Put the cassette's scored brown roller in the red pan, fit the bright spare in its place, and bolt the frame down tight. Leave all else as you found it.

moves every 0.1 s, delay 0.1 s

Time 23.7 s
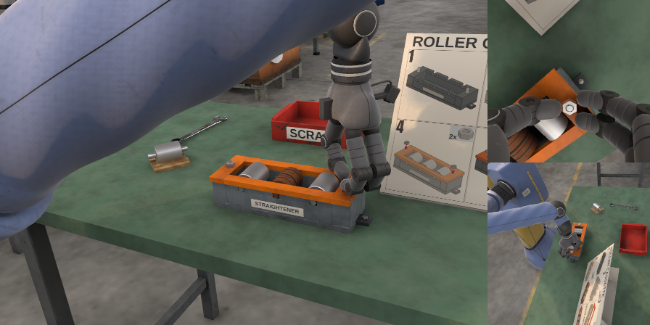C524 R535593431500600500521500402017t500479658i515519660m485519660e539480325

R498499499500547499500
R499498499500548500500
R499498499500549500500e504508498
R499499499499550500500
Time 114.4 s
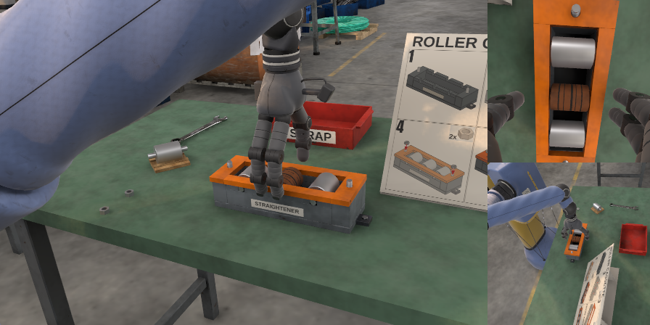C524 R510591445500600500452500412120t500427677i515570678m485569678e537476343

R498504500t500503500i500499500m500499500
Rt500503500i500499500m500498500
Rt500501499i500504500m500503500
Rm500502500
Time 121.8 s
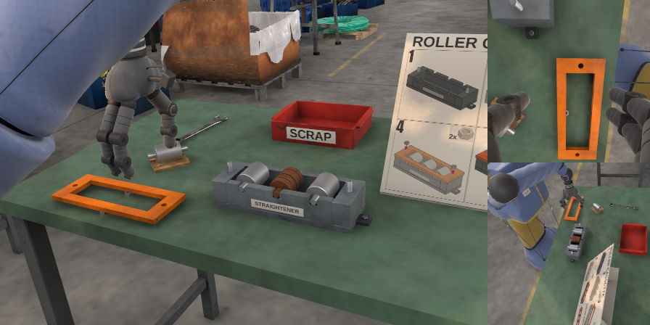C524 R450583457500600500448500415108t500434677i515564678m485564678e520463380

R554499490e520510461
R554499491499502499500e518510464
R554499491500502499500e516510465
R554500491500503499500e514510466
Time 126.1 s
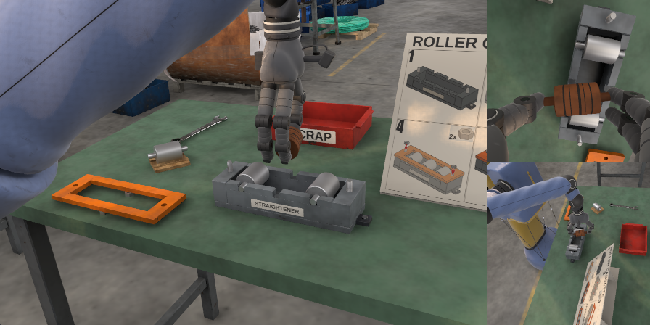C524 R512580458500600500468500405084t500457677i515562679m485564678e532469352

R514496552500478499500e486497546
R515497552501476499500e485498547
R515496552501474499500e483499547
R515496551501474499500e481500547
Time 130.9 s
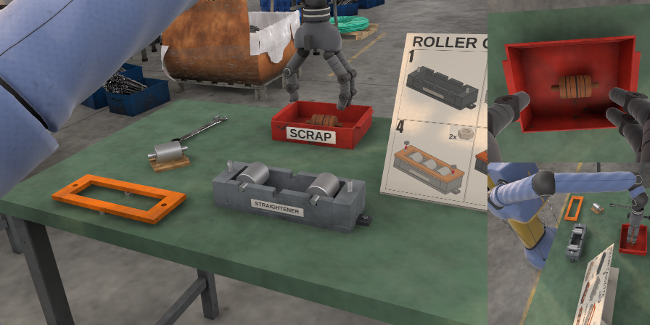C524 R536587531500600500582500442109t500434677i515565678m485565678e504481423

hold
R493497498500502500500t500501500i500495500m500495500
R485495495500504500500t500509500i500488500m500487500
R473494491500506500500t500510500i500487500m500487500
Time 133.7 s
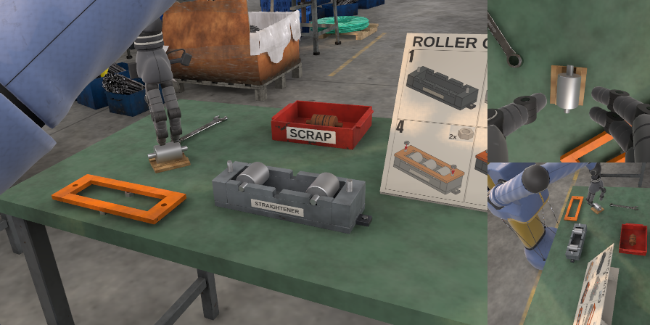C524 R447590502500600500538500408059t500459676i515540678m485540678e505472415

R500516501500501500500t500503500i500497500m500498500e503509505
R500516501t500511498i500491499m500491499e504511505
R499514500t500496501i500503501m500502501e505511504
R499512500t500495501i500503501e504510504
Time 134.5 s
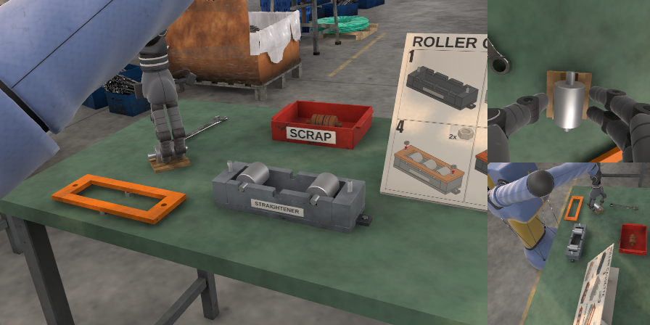C524 R448600503500600500537500407053t500461676i515537678m485537678e507478418

hold
Rt500504500i500496500m500496500
Ri500495500m500495500
Rt500505500i500495500m500495500
Rt500505500i500495500m500495500
Rt500505500i500495500m500495500
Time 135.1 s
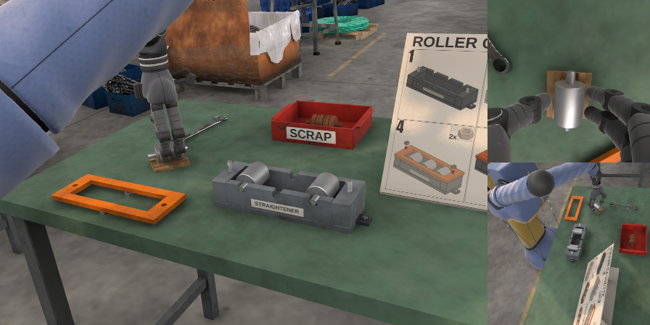C524 R448600503500600500537500407045t500465676i515533678m485533678e507478418

Rt500504500i500495500m500495500
Rt500501500i500499500m500501500
Rt500509497i500493498m500493498
Rt500519493i500486495m500485495
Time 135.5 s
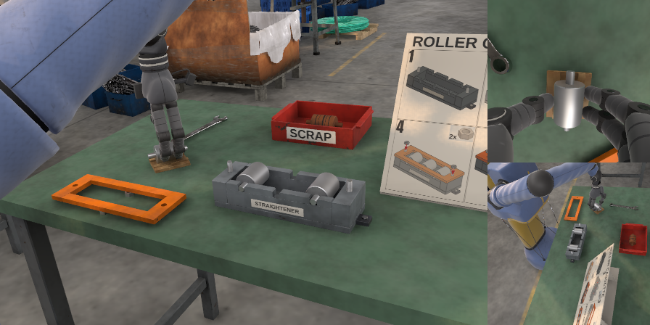C524 R448600503500600500537500407039t500469677i515530678m485530678e507478418

Rt500527490i500479493m500478493
Rt500525490
R499495500t500525491
R499491500
R499487499501499500500
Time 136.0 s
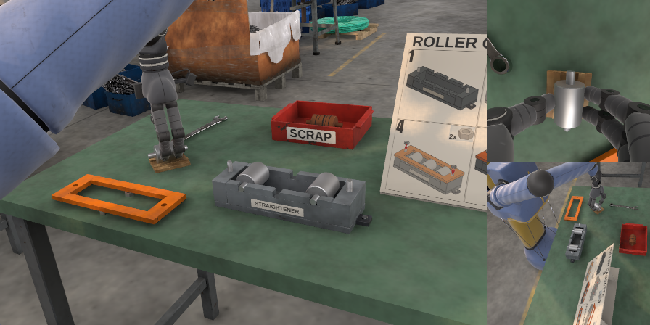C524 R448600503500600500537499407035t500471676i515529678m485528678e507478418

R499483498
R502475497500497500500
R505470495499495500500
R511466490500492500500
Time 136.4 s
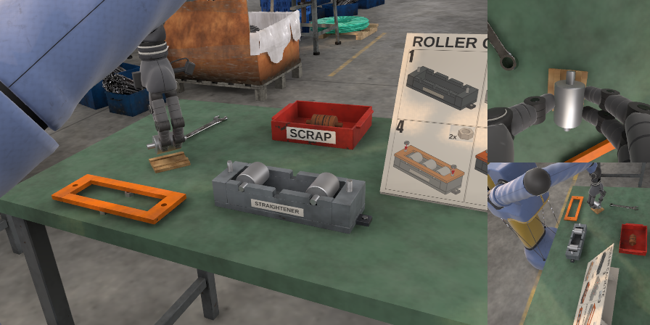C524 R449592502500600500541500409035t500471676i515529678m485528678e507474415

R517464483500489500500e506478471
R527469474500488500500e512480463
R535480467500488500500e519487458
R540490464499489500500e524495456
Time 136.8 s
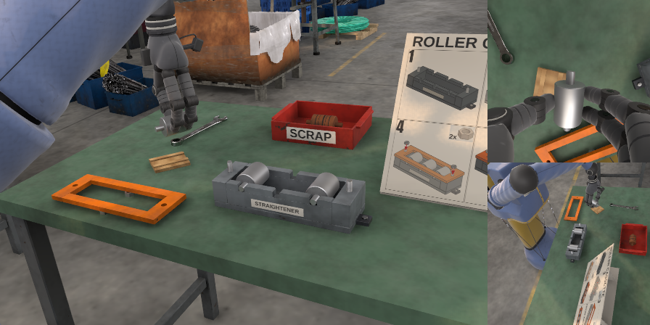C524 R458581493500600500554500416035t500471676i515528678m485528678e510465403

R540495464499490500500e524499457
R539497463499490500500e523500457
R539497463500489500500e521500455
R539497462500489499500e519501455
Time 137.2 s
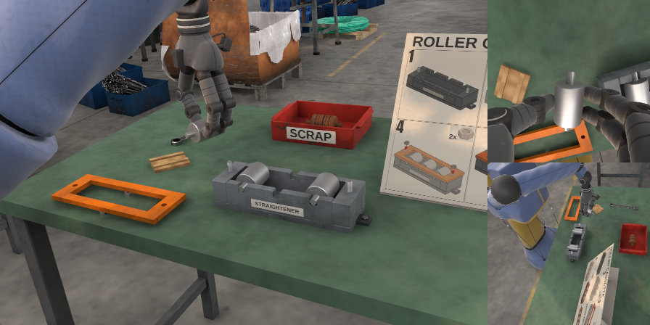C524 R475579477499600500567501425035t500471676i515528678m485528678e519464383

R540497462499490499500e518502455
R539497464499490500500e516503456
R539498464499490500500e515505456
R538500464499490499500e513507457
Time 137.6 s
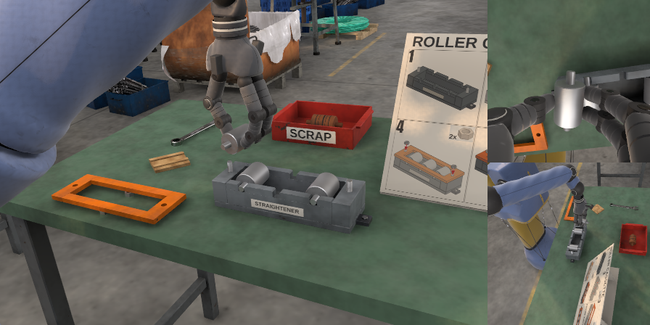C524 R492580461499600500578501437035t500471676i515528678m485528678e527465363

R536502466500491499500e512508460
R529506472500492499500e510509468
R522508479499493499500e509509477
R513508487499494500500e506508487
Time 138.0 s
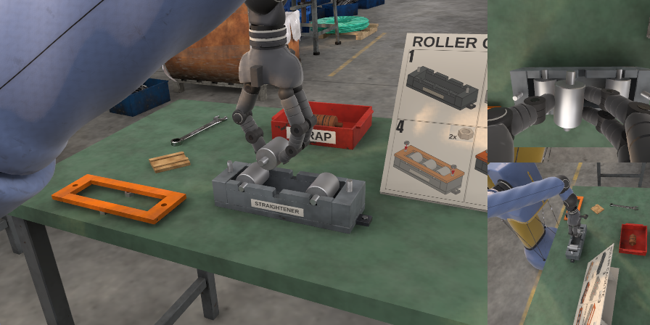C524 R507582448500600501585500447035t500471676i515528678m485528678e532468345

R507505493499496500500
R503501497500498499500
R500498499500499499500
hold
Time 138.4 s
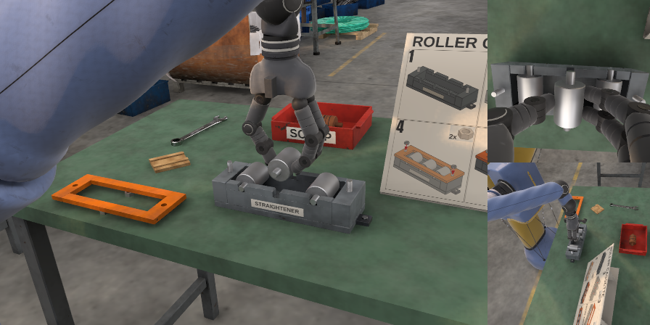C524 R510586445500600500588500452035t500471676i515528678m485528678e533470342

hold
R499500500
R498504500
R498508500501501499500
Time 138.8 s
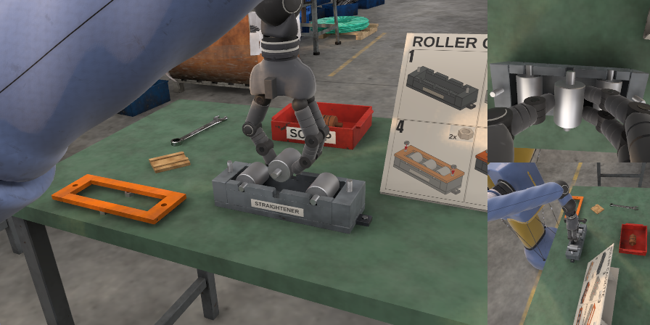C524 R510586445500600500588500452035t500471676i515528678m485528678e534470342

R498510500
R498510500
R499508500
R499505500
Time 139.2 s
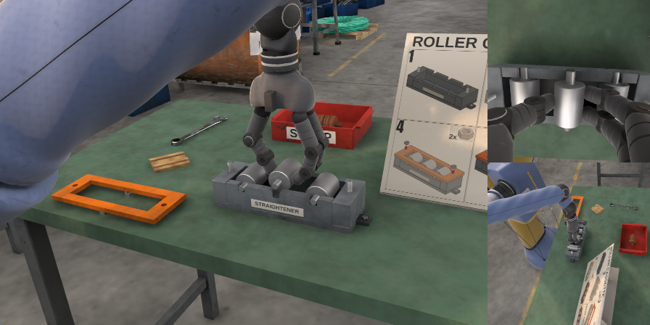C524 R510592445501600501587500451035t500471676i515528678m485528678e535473343

R498504499
R498503499
R499503500
hold
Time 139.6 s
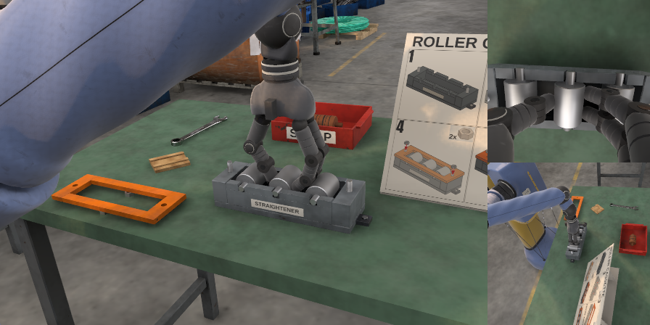C524 R510595445501600501587500452035t500471676i515528677m485528678e536475344

hold
hold
R499500500t500513496i500490497m500489497
R499499500t500501500i500500501m500500501
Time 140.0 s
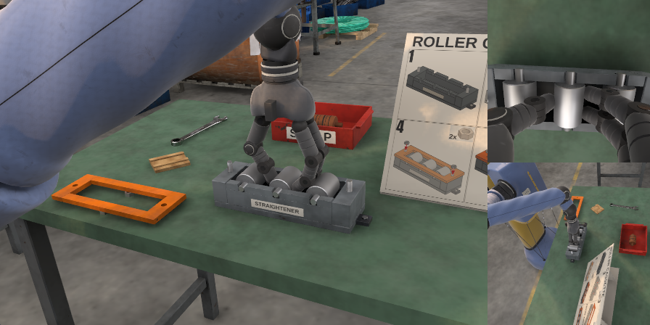C524 R510595445501600500587499452035t500471676i515528678m485528678e536475344

Rt500499500i500502500m500502500
Rt500498500i500503500m500503500
Rt500497499i500503499m500503499
hold
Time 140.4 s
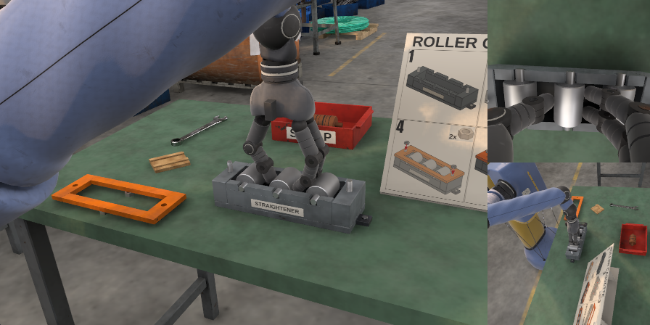C524 R510595445501600500587499451039t500468676i515530678m485530678e536475344

Rt500499500i500503500m500503500
hold
Ri500503500m500503500
R499499499i500504501
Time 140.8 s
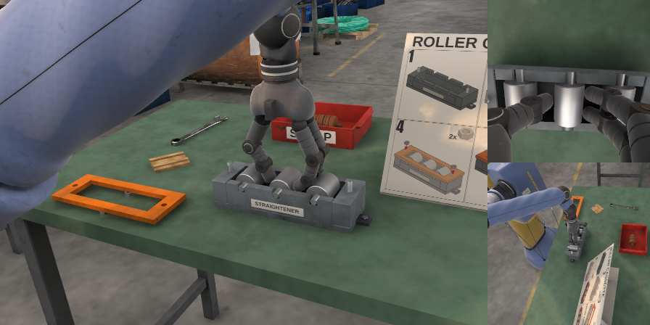C524 R510595445501600501587499451042t500467676i515531677m485531677e536475344

Rm500504501
R499498499
hold
R499497499
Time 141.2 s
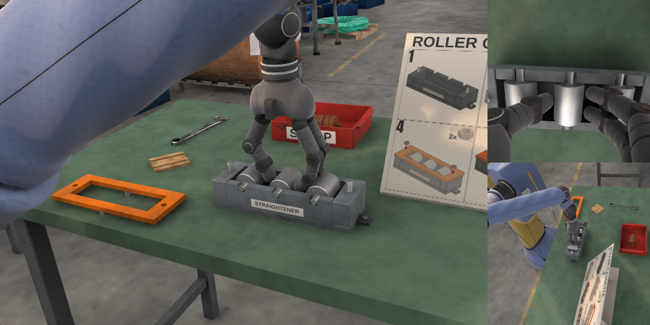C524 R510594445501600501587499451044t500467676i515533678m485533678e536475344

R498494500e499498497
R498491500m500501500e498496496
R498486500t500499500i500499500m500499500e498495495
R499482500e498494494
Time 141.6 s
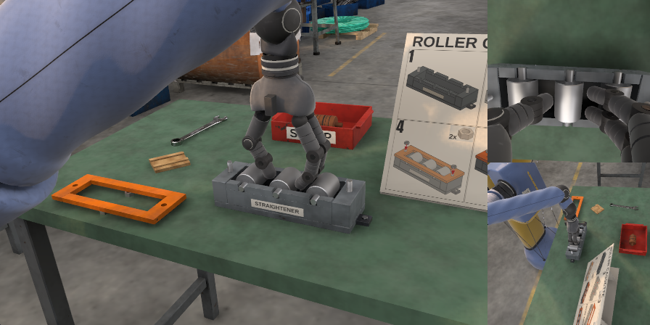C524 R510592445501600501587500451045t500467676i515534678m485535678e535473343

R499482500t500498500e497494495
R499484500
R498489501
R498494501
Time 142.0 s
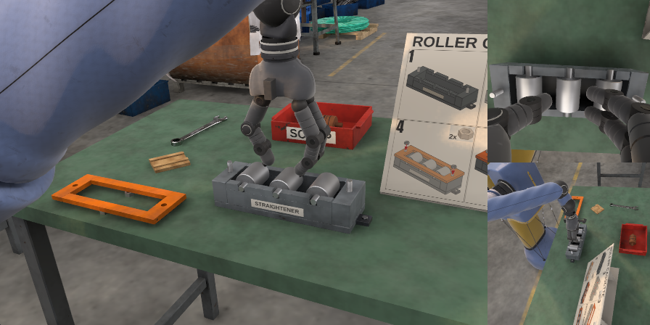C524 R510585445501600501587500451046t500465676i515533678m485534678e534470341

hold
hold
R494495501500504500500t500491501i500509500m500509500
R487491502500510500500t500483501i500517500m500517500
